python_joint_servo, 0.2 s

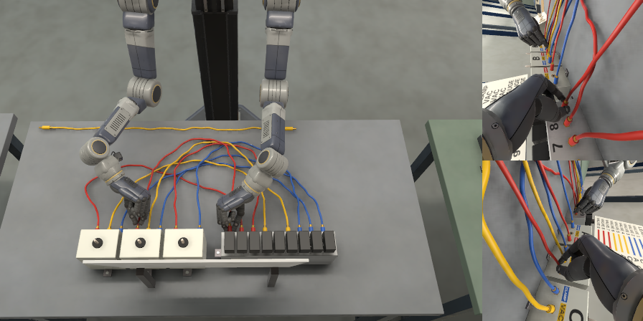R joints 8 34 11 69 45 -72 -123, 659 -216 57, 74 -3 -67, 8 100 4, 0, tips 14 40 124, 16 56 125, 7 45 63, -10 43 56, -22 42 50. L joints -4 39 0 61 42 -60 -109, 682 54 52, 71 -3 -71, 0 100 -4, 0, tips 16 -36 124, 16 -57 126, 6 -44 69, -10 -40 61, -21 -39 55. Torso joints 608. Base. Camera 1076 81 1202, -47 1 -88, 1 100 0
right.servo_j([0.139, 0.596, 0.200, 1.199, 0.793, -1.258, -2.148])
right.gripper.move(0.000)
right.move_thumb(0.014, 0.040, 0.124)
right.move_index(0.016, 0.056, 0.125)
right.move_middle(0.007, 0.045, 0.063)
right.move_ring(-0.010, 0.043, 0.056)
right.move_little(-0.022, 0.042, 0.050)
left.servo_j([-0.077, 0.686, 0.001, 1.060, 0.734, -1.042, -1.902])
left.gripper.move(0.000)
left.move_thumb(0.016, -0.036, 0.124)
left.move_index(0.016, -0.057, 0.126)
left.move_middle(0.006, -0.044, 0.069)
left.move_ring(-0.010, -0.040, 0.061)
left.move_little(-0.021, -0.039, 0.055)
torso.move(0.608)
base.move(0.000, 0.000, 0.000)

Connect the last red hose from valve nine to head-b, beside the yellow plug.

right.servo_j([0.139, 0.604, 0.200, 1.184, 0.795, -1.250, -2.154])
right.move_thumb(0.018, 0.065, 0.113)
right.move_index(0.021, 0.031, 0.113)
right.move_little(-0.021, 0.042, 0.050)
left.servo_j([-0.076, 0.731, 0.002, 0.988, 0.745, -1.019, -1.927])
left.move_thumb(0.019, -0.063, 0.112)
left.move_index(0.021, -0.031, 0.113)
left.move_middle(0.006, -0.044, 0.066)
left.move_ring(-0.010, -0.040, 0.059)
left.move_little(-0.021, -0.039, 0.054)
